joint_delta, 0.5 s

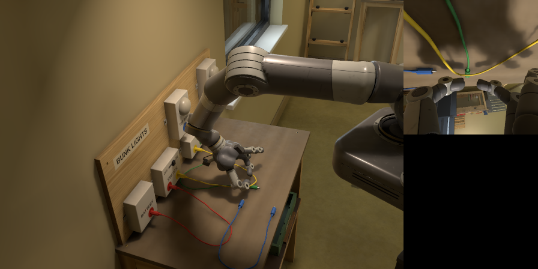R joints -46 76 -34 84 5 74 45, 491 109 38, -41 -40 -82, 53 -83 14, 23, tips 0 -24 158, 30 122 159, 0 22 160, -30 125 157. Torso joints 931. Camera -273 885 976, 66 -50 -56, -64 -76 -7

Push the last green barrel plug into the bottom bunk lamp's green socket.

R508533510467510490510496t500501500i500502499m500498500r500500499
